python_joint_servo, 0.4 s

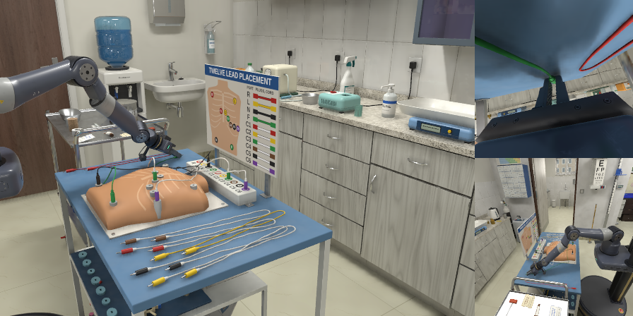R joints -19 86 48 -143 7 -33, 784 229 15, 77 18 -61, -23 97 0, 11. Torso joints 578. Base. Camera 104 -1300 563, 51 79 -32, 84 -55 -1
arm.servo_j([-0.329, 1.502, 0.834, -2.502, 0.129, -0.577])
arm.gripper.move(0.011)
torso.move(0.578)
base.move(0.000, 0.000, 0.000)

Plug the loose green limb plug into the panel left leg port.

arm.servo_j([-0.319, 1.430, 0.899, -2.484, 0.118, -0.585])
arm.gripper.move(0.000)
